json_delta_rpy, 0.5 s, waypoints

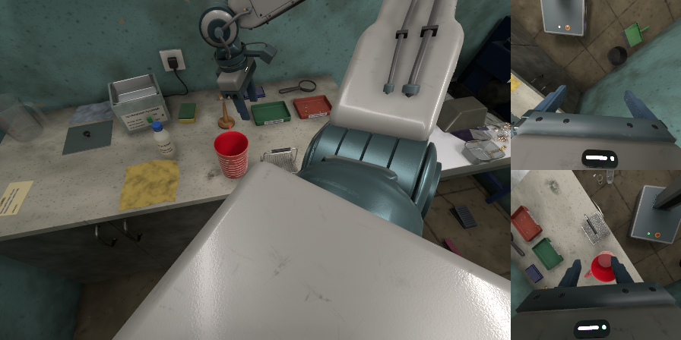R 369 -466 285, -18 -17 -97, -26 96 -12, 56. L 450 377 406, 0 0 -100, 0 100 0, 110. Camera 93 -63 678, 32 -50 -81, -84 -54 0

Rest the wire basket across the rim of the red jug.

{"right": {"position": {"x": -62.8, "y": -24.5, "z": -125.4}, "rotation": {"roll": -9.5, "pitch": 21.0, "yaw": 22.5}}, "left": {"position": {"x": 0.0, "y": 0.3, "z": -0.1}, "rotation": {"roll": -0.1, "pitch": 0.0, "yaw": 0.0}}}
